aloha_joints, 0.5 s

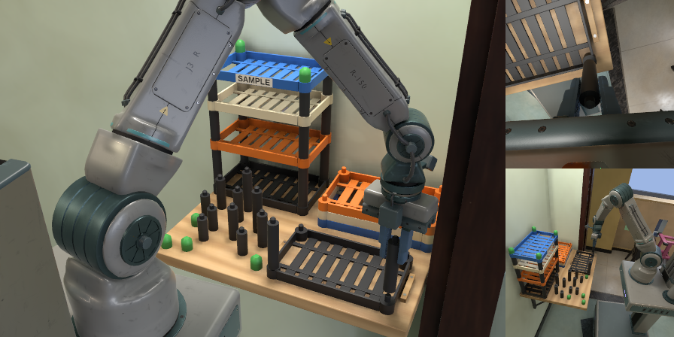R joints 16 39 -38 114 35 40 -60, 356 -329 889, 0 0 -100, -27 -96 0, 22. Torso joints 523. Base. Camera -438 -396 1473, 81 33 -47, 37 -93 -3
[0.283, 0.673, -0.657, 1.997, 0.609, 0.694, -1.051, 0.20, 0.523, 0.000, 0.000, 0.000]

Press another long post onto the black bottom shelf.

[0.314, 0.720, -0.614, 2.005, 0.645, 0.637, -1.080, 0.00, 0.523, 0.000, 0.000, 0.001]
